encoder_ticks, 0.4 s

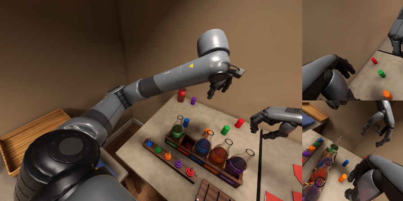R joints 84 75 -73 110 121 -52 -29, 551 -109 246, 1 6 -100, 26 96 6, 16, tips 17 31 124, 25 64 125, 6 63 125, -13 40 67. L joints 58 45 -33 116 50 -95 45, 587 79 321, 6 0 -100, -95 29 -6, 64, tips 17 -6 123, 27 -87 124, 6 -87 125, -13 -40 67. Torso joints 687. Base. Head 38 40. Camera 112 50 602, 61 47 -64, 61 -79 0
3003,2906,1213,3300,3421,1459,1712,16,17,31,124,25,64,125,6,63,125,-13,40,67,2703,2555,1675,3372,2622,972,2559,64,17,-6,123,27,-87,124,6,-87,125,-13,-40,67,687,0,0,2048,2479,2503

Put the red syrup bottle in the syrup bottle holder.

3002,2910,1213,3306,3421,1461,1713,17,17,31,124,25,63,125,6,63,125,-13,40,67,2703,2555,1675,3376,2622,970,2561,64,16,-6,123,28,-87,124,6,-87,125,-13,-40,67,687,0,0,2047,2478,2503
